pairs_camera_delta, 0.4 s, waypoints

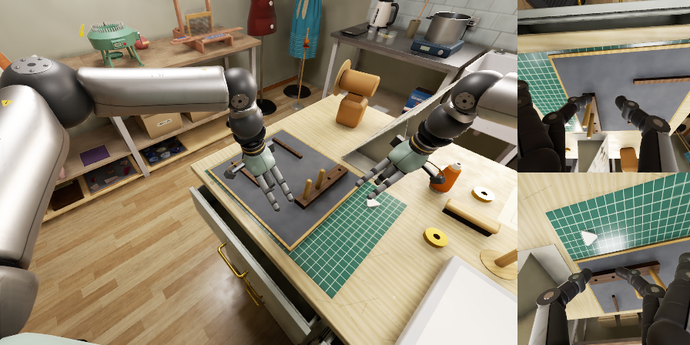R 381 16 672, -12 55 83, -85 39 -37, 34, tips 0 -27 145, 23 102 129, 0 25 147, -23 101 131. L 14 26 664, 18 60 78, -54 -61 58, 34, tips 0 27 145, 23 -102 129, 0 -25 147, -23 -103 129. Base. Head 8 46. Camera 672, 0 -69 -72

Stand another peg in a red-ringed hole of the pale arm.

R: position x=+0 y=+0 z=+1 rotation rx=-0.1 ry=+0.0 rz=+0.0 grip=-1 thumb thumb_x=+0 thumb_y=+0 thumb_z=+0 index index_x=+0 index_y=+0 index_z=+0 middle middle_x=+0 middle_y=+0 middle_z=+0 ring ring_x=+0 ring_y=+2 ring_z=-2 | L: position x=+151 y=-33 z=+28 rotation rx=+0.1 ry=+5.2 rz=+5.2 grip=-1 thumb thumb_x=+0 thumb_y=+0 thumb_z=+0 index index_x=+0 index_y=+0 index_z=+0 middle middle_x=+0 middle_y=+0 middle_z=+0 ring ring_x=+0 ring_y=+0 ring_z=+0 | base forward=+0 left=+0 turn_left=+0.0
